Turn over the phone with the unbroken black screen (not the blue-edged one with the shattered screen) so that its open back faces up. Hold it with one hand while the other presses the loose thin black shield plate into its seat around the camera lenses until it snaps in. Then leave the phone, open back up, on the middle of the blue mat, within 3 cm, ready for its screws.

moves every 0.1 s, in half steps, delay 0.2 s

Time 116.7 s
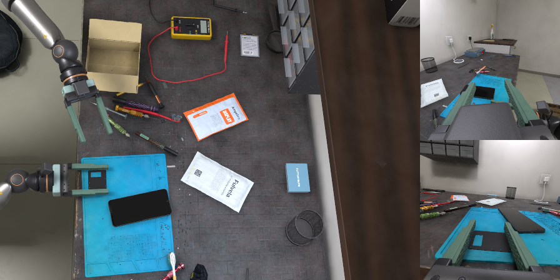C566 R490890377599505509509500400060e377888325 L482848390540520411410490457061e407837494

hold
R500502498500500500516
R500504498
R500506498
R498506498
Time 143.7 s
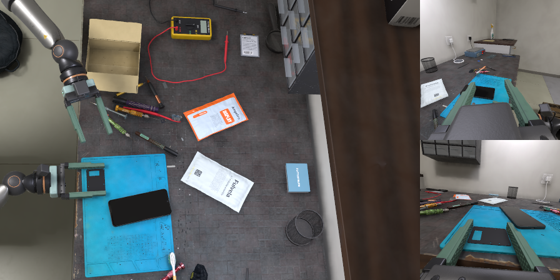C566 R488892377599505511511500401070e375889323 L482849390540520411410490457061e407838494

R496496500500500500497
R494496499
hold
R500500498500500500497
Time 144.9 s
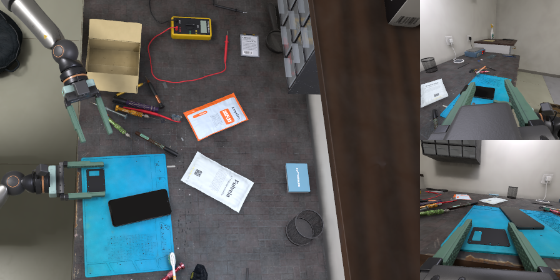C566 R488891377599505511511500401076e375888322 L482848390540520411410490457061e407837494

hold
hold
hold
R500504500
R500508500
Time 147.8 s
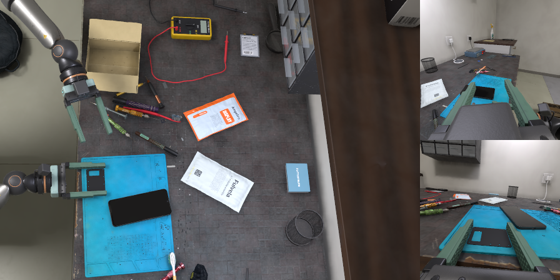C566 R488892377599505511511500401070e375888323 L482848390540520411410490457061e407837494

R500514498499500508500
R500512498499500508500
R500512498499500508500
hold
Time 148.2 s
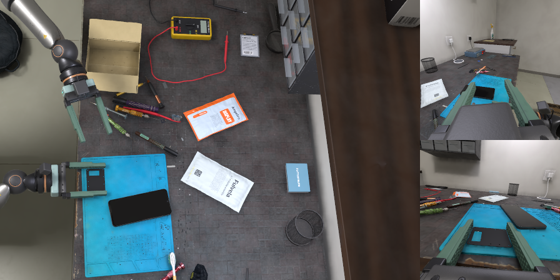C566 R489892377599510511511500401070e377887322 L482848390540520411410490457061e407837494

hold
R498512498
R496512498
R494512497
R490512497
R488512497
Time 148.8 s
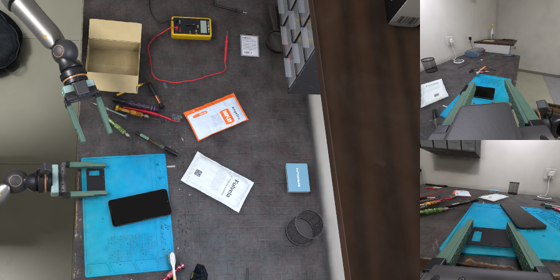C566 R489892377599511511511500401069e377887322 L482848390540520411410490457061e407837494

R486512497
R486512499
R484512499
R484512499
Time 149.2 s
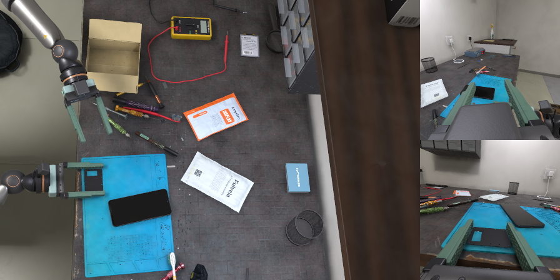C566 R487892377599511511511500401069e376887321 L482848390540520411410490457061e407837494

R486512497
R486512497
R486512499
R486512499
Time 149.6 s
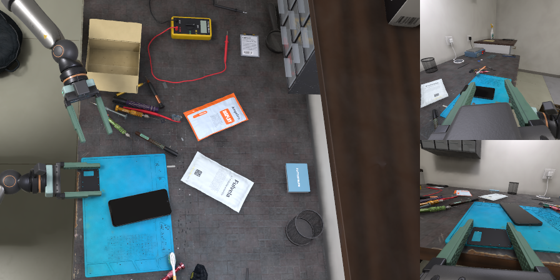C566 R485892377599511511511500401069e375887320 L482848390540520411410490457061e407837494

R488512499
R490512499
hold
hold
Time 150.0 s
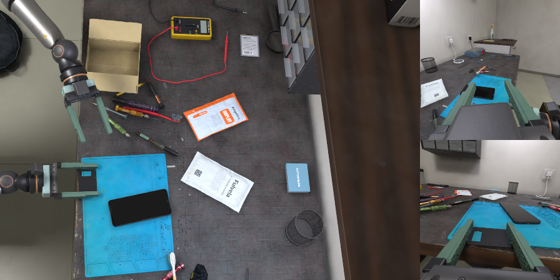C566 R483892376599511511511500401069e374887319 L482848390540520411410490457061e407837494

R500500500500500500500
hold
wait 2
R500500500500500500507
R498504500500500502500
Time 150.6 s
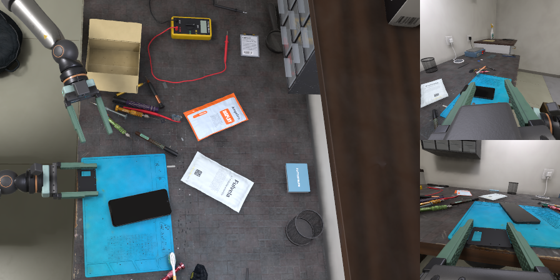C566 R483892376599511511511500401069e373887319 L482848390540520411410490457061e407837494

R496510500500500504500
R496510500500500504500
hold
R498510498499500506500
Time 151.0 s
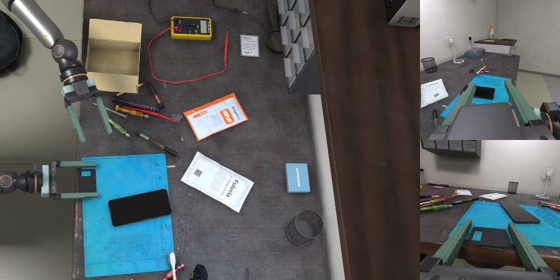C566 R482892376599512511511500401076e373887319 L482848390540520411410490457061e407837494

R496508498499500512500
R490508497499500516500
R484508499498500518500
R482508498498500520500
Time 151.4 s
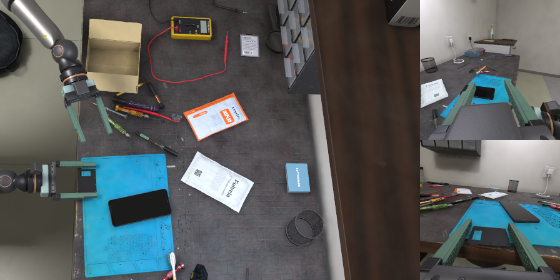C566 R482892376598515511511500401076e374886318 L482848390540520411410490457061e407837494

R480508496498500522500
R482508496498500518500
R484508499499500514500
R490508499
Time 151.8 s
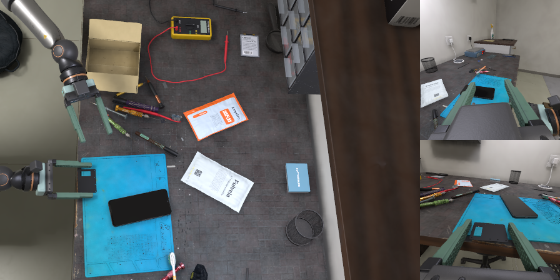C566 R478892376595528511511500401076e376883314 L482848390540520411410490457061e407837494

R496508500500500504500
hold
hold
R502508500
R506508501
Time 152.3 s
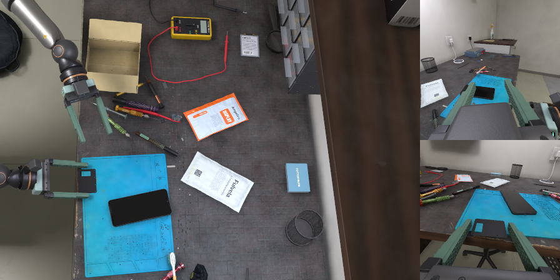C566 R476892376594533510511500401076e377881313 L482848390540520411410490457061e407837494

R506508501
R506508501
hold
hold
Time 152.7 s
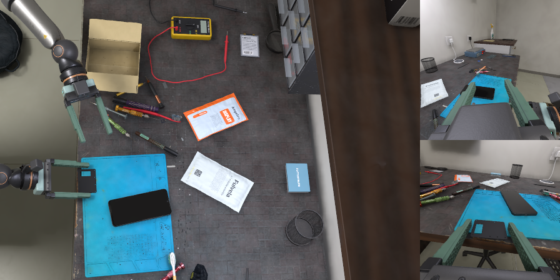C566 R477892376594533510511500401076e378881313 L482848390540520411410490457061e407837494

hold
R500508500501500494500
R500508500501500488500
R498508500501502486500
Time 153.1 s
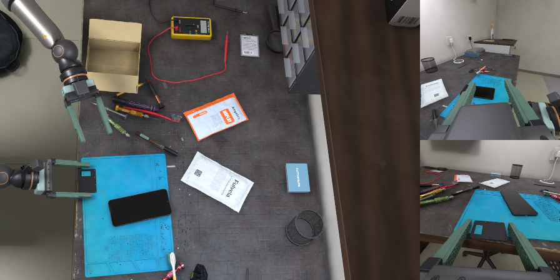C566 R478892376594533510511500401076e378881314 L482848390540520411410490457061e407837494

R498508500501500488500
R498508500501500494500
hold
hold
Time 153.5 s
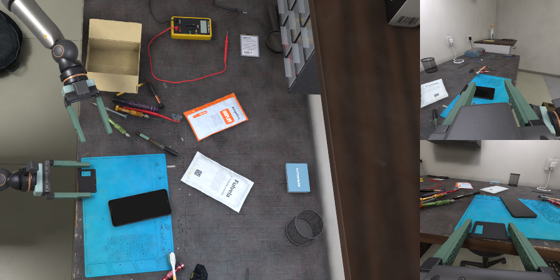C566 R478892376597522511511500401076e374884315 L482848390540520411410490457061e407837494

hold
R500508500500500502497
hold
R500508500500500502497
R500508500500500502497
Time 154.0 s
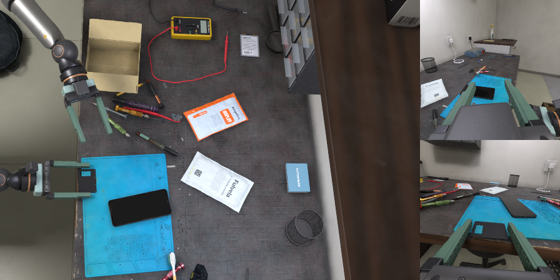C566 R478892376597521511511500401073e374885315 L482848390540520411410490457061e407837494

R500508500500500502497
R498508500500500502497
R498508500500500502497
hold
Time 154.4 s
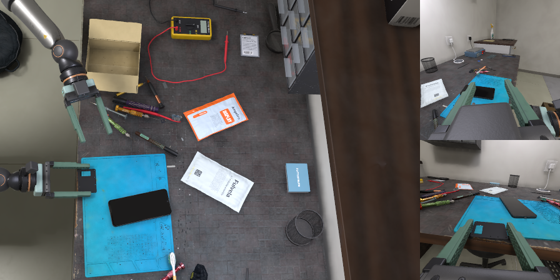C566 R478892376597521511511500401069e374885315 L482848390540520411410490457061e407837494

R498508500500500504497
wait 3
R498506500
R498504500
R498502500
R500498500
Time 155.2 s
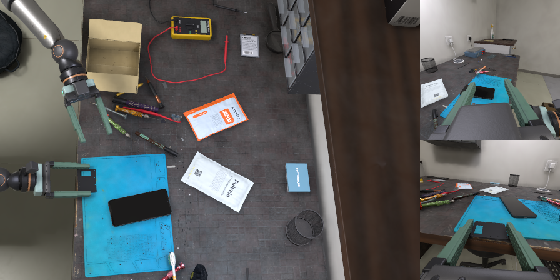C566 R478892376597521511511500401069e374884315 L482848390540520411410490457061e407837494

R500494498
R504490498
R508490501
R512488501
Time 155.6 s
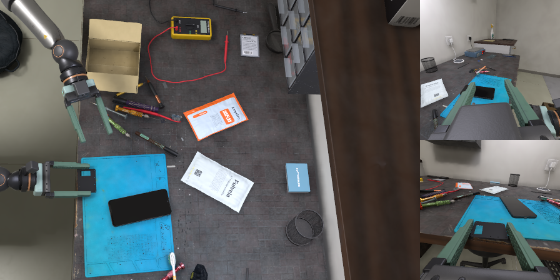C566 R478891376597522511511500401069e374884314 L482848390540520411410490457061e407837494

R516486501
R518484500
R518480500
R518472502
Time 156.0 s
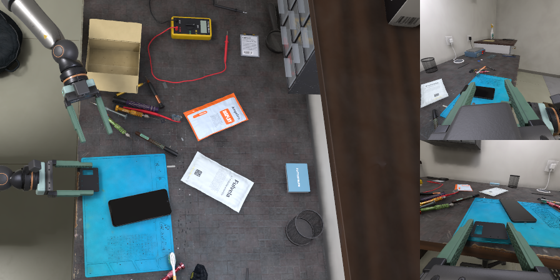C566 R480889376597522511511500401069e376883315 L482848390540520411410490457061e407837494

R516464501502500500500
R512458503506498503500
R510452503512496503500
R508450505520494506500
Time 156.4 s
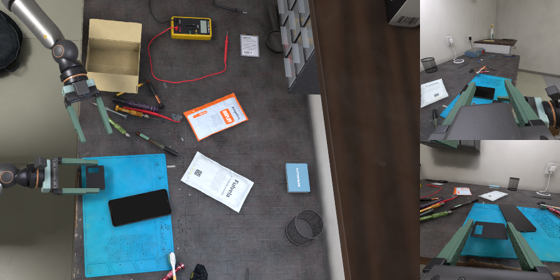C566 R484883376597523511511501401069e381881315 L482848390540520411410490457061e407837494

R505452506527492510500
R505452508531490511500
R505454510533490511500e511482491
R503452510533490513500e511484493
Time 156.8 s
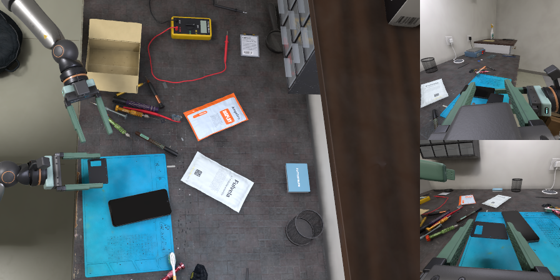C566 R486872377595525518515516402069e385876313 L482848390540520411410490457061e407837494

R503452510533490513500e513480491
R505450508533490511500
R505452508533490511500
R503450508535490513500
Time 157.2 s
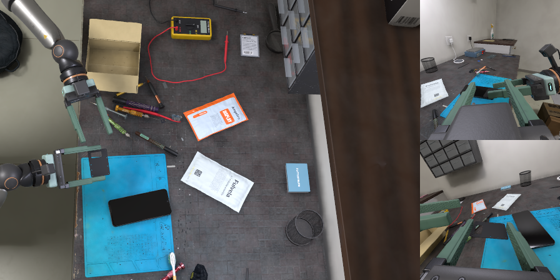C566 R487861379591527532519541411069e387872311 L482848390540520411410490457061e407838494

R503444512535490511497
R503442512531490509500
R501464508525492510500
R502474504519496508500
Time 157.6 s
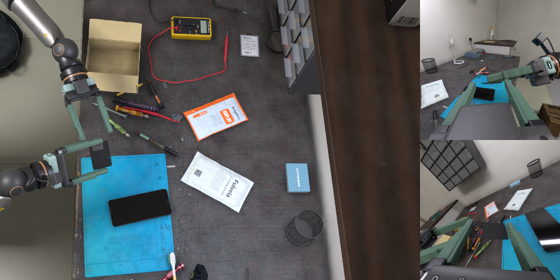C566 R488850381586524546521564426069e390867309 L482848391540520411410489457061e407837494

R502484502512498505500
R502494502506498503500
hold
hold
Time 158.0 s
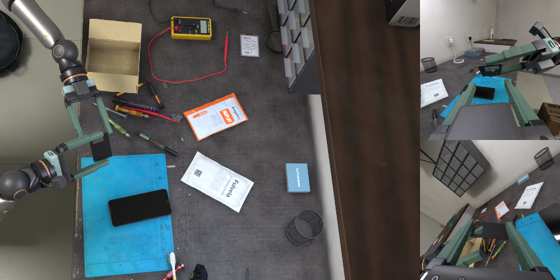C566 R488844383582522553520575438069e392865309 L482848390540520411410490457061e407838494

L505498486
L510496473
R500502498 L511494463
L513490465
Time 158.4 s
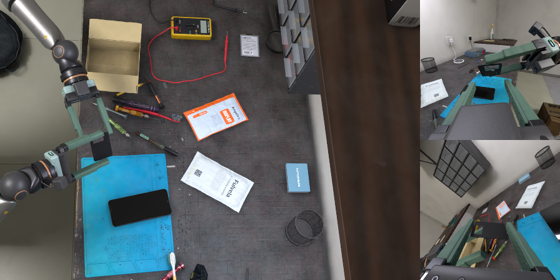C566 R488843383582521553520576438069e392865309 L483848389540520411410490457061e407837493

L512492473502500500500
L507494487
L503498494
hold
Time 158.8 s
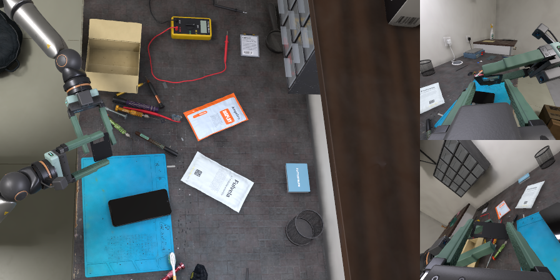C566 R488844383582521553520576438069e392865309 L485847382540521411410490458061e410836486

hold
hold
L500500500500500500497
hold
L500500500500500500497
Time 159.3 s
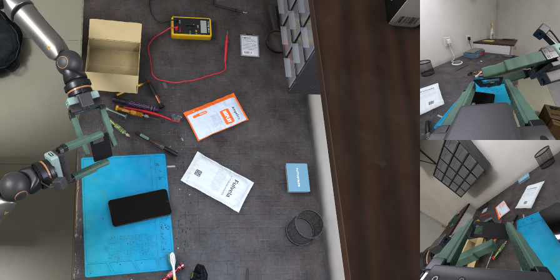C566 R488844383582521553520576438069e392865309 L486846381540521411410490457061e410835485

L500498500500500500497
hold
L500500500500500500497
hold
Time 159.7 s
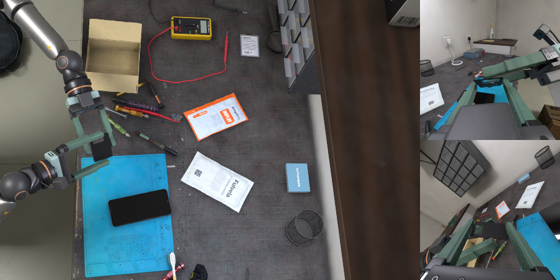C566 R488844383582521553520576438069e392865309 L486846381540521411410490457055e410835485

L500500500500500500497
hold
L500500500500500500497
hold
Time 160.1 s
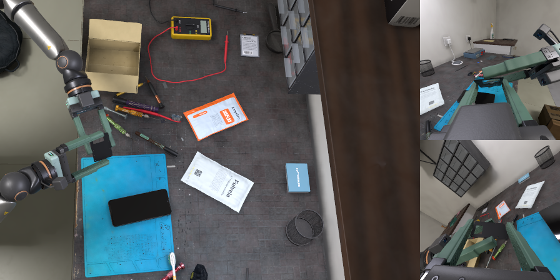C566 R488844383582521553520576438069e392865309 L486846381540521411410490457049e410835485

hold
hold
hold
R500500500500500500511
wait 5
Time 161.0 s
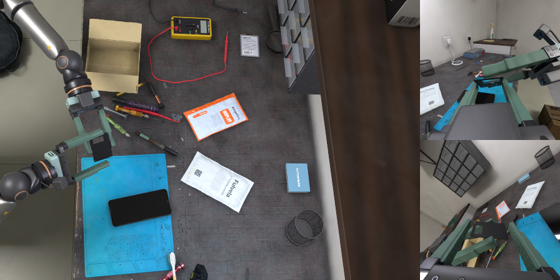C566 R488844383582521553520576438080e392865309 L486846381540521411410490457049e410835485

R502496496
R505492490
R512482479
R517474465
R521468448e500476482
R521468438498500500500
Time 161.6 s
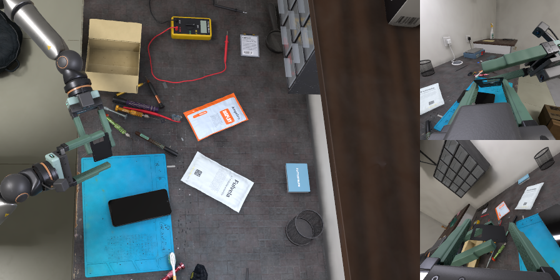C566 R489842380582521553520576438080e392863308 L486846381540521411410490457049e410835485

R519482439492500497500
R515500447484502497500
R507526460476502494500
R500544474471502491500
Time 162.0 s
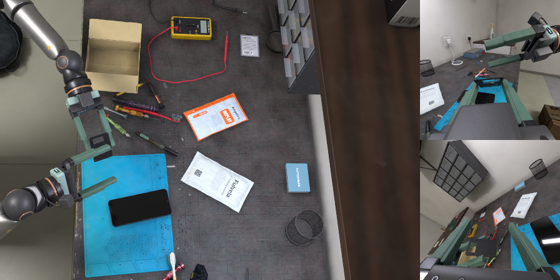C566 R494836368582522553521574437080e391857303 L486846381540521411410490457049e410835485

R496556482469502491500
R495558484468502493500
R495558484466502493500
R495556484467502491500
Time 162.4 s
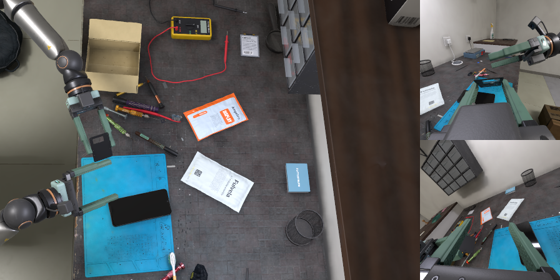C566 R494844361584528546524558422080e388856300 L486846381540521411410490457049e410835485

R493556483467500491500
R494558481467500491500
R496556482467502491500
R497556484467502491500
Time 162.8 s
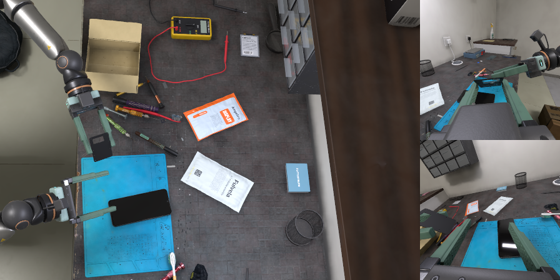C566 R493857358587533538526535410080e384858298 L486846381540521411410490457049e410835485

R499558486470502493500
R503560488474502494500
R510562495480502494500e496532518
R518560500488500497500e502534524
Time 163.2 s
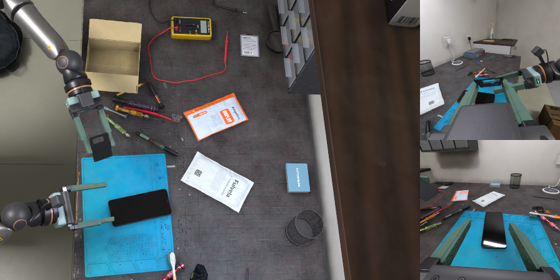C566 R492869354589536528526510404080e381861297 L486846381540521411410490457049e410835485

R520548502494500499500e504524520
R514530501
R506516503
R502504500
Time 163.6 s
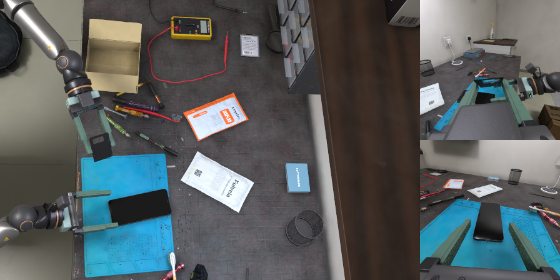C566 R496882353590536524526499403080e381867301 L486846381540521411410490457049e410835485

hold
hold
R506506501
R514514503
R520522504
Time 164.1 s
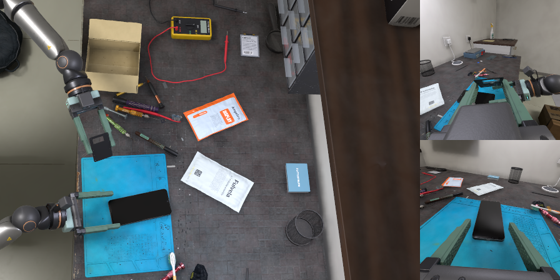C566 R497884354590536523525499403080e382867302 L486846381540521411410490457049e410835485

R520526504
R514524503
R506520501
R500516498
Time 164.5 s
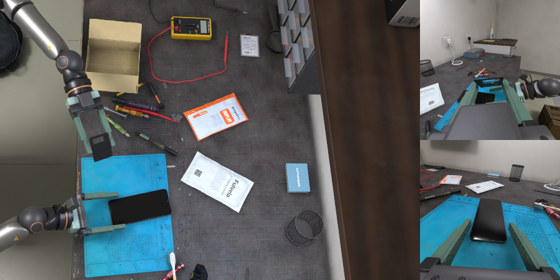C566 R501889354590536524525499403080e384869305 L486846381540521411410490457049e410835485

R500512500
hold
hold
hold
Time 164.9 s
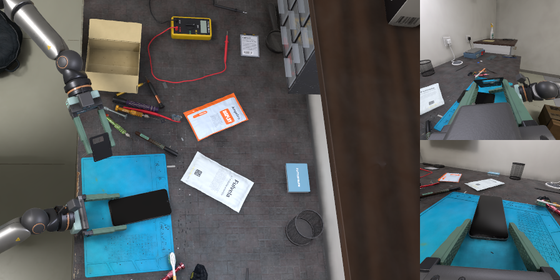C566 R501892354590536524525500403080e384870306 L486846381540521411410490457049e410835485

R500502500500500500492
hold
hold
R500502498500500500492
hold
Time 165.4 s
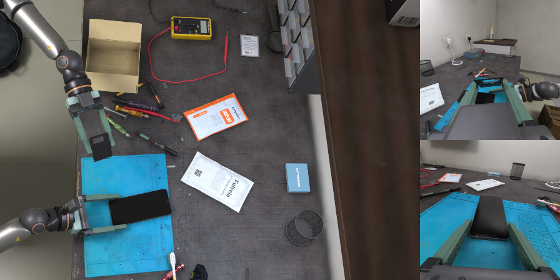C566 R501892355590536524525500403076e384870306 L486846381540521411410490457049e410835485

hold
Re502494496
Re507478487
Re512464481
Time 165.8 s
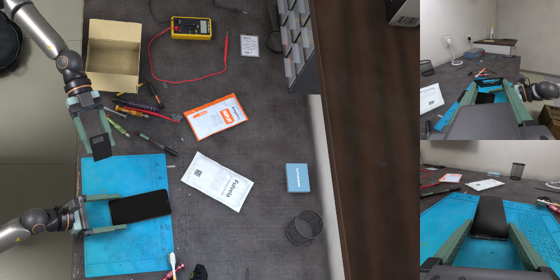C566 R501892355590536524526500403076e384870306 L486846381540521411410490457049e410835485

Re514462481
R498504498e514462483
Re513464487
Re513464489
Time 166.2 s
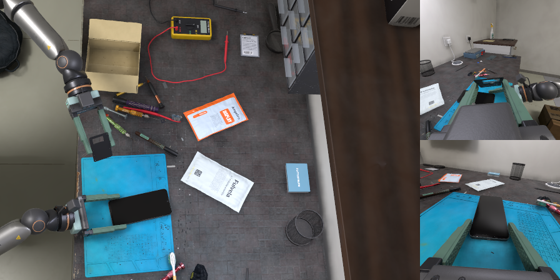C566 R501892355590535524526500403076e386864303 L486846381540521411410490457049e410835485

R498504496e515464491
Re513462491
R498502496 L500500500500502498500
R498498496e506482497 L500502500505502492500
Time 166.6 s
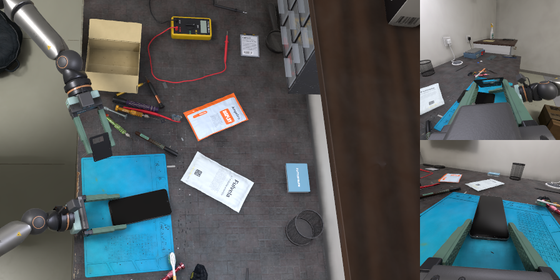C566 R501891355590535524526500403076e389856301 L486846381540521411410490457049e410835485

R500488498500502500500 L500504500509504485500
R500474500504504502500 L500504500516506473500
R498464504514506501500 L500506500523510462500
R494464505528510502500 L498506500528512454500
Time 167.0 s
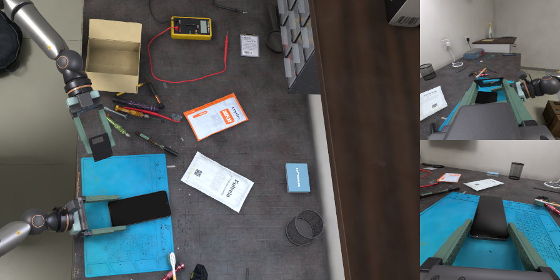C566 R501890354590536523525500403076e390851299 L486847381540522411409500459049e410835485

R490468505542516506500 L500508502530512450500
R483472507554520507500 L500506502530514450500
R475476508562524505500 L500506502530516452500
R467480511564526502500 L498508502530516452500
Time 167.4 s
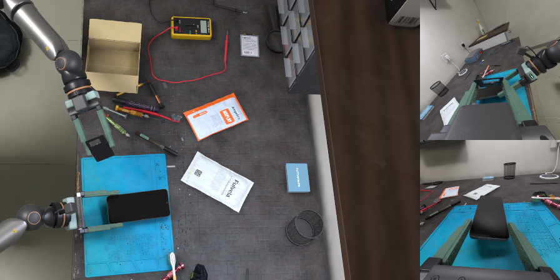C566 R499883355591534523515525404076e389850298 L486848382541527413413539472049e410835484

R463482513562524499500 L498508502528516452500
R458482516562524497500 L500508502530516450500
R456484516563522495500 L500508502530518452500
R452488516563520491500 L498508502530518454500
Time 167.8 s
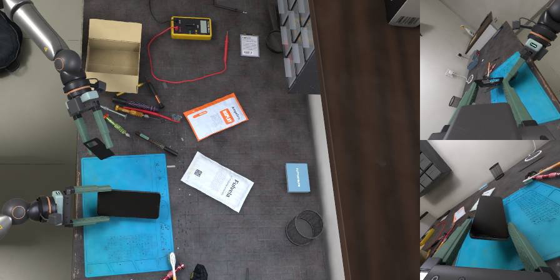C566 R491879357595526520497567426076e382859297 L485850382541532415432573495049e410834484

R453490514563520489500 L500510502530518454500
R453492514563518487500 L500508502532520453500
R455494514561514485500 L500506502532522455500
R457498514562510483500 L498506500530522454500
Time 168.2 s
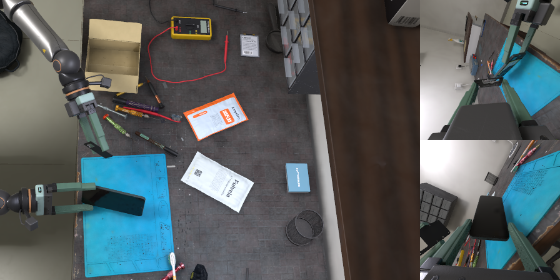C566 R481877360598512513493594466076e372873301 L485852382541538417463590522049e410833484

R461500513562506483500 L498508500530522454500
R465502511560504483500 L498508502532524455500
R471504508560502483500 L500506502532524457500
R477510506562498481500e436544591 L500508502532524457500
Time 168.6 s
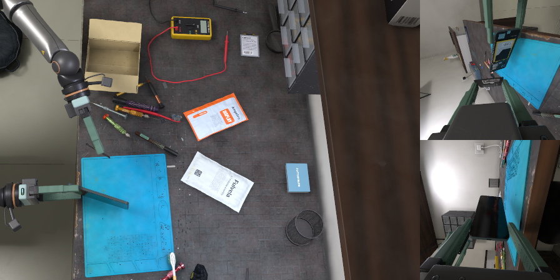C566 R471877363600495508503599513076e357889313 L485854383541543420500588547049e411833483

R486512503560494483500e448530586 L500508502530524458500
R494512503551490486500e471518558 L498508502525524464500
R496514504545490490500e500500498 L498506502523522468500
R498514502549488490500e524486452 L500506500525522466500
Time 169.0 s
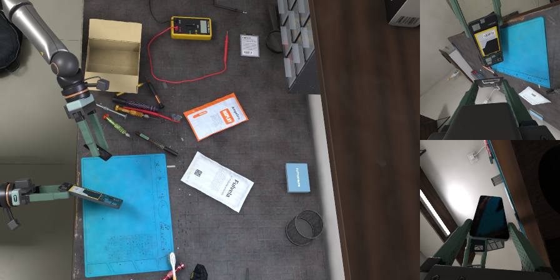C566 R467880363598481505513583554076e343899332 L485855383541548423536569562049e411832482

R500516500555484489500 L500506502527524462500
R500520498561482489500 L500508502530528460500
R500522498565480492500 L500508502532530459500
R500524498563478495500 L498506502530528460500
